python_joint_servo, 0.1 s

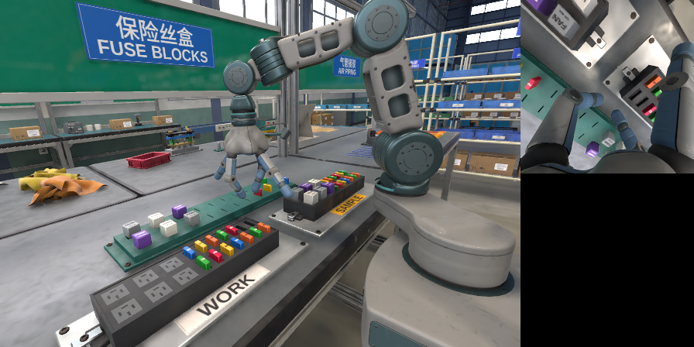R joints 45 -76 10 103 -3 68 -53, 478 74 109, -2 1 -100, 5 100 1, 25, tips 0 -21 157, 124 0 138, 0 23 158, -124 0 138. Torso joints 585. Base. Camera 69 504 326, 62 -73 -29, -77 -64 -4
arm.servo_j([0.782, -1.327, 0.180, 1.790, -0.046, 1.187, -0.933])
arm.gripper.move(0.025)
arm.move_thumb(0.000, -0.021, 0.157)
arm.move_index(0.124, 0.000, 0.138)
arm.move_middle(0.000, 0.023, 0.158)
arm.move_ring(-0.124, 0.000, 0.138)
torso.move(0.585)
base.move(0.000, 0.000, 0.000)

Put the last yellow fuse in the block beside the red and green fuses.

arm.servo_j([0.828, -1.217, 0.222, 1.736, -0.056, 1.221, -1.074])
arm.gripper.move(0.024)
arm.move_index(0.123, 0.000, 0.139)
arm.move_middle(0.000, 0.022, 0.158)
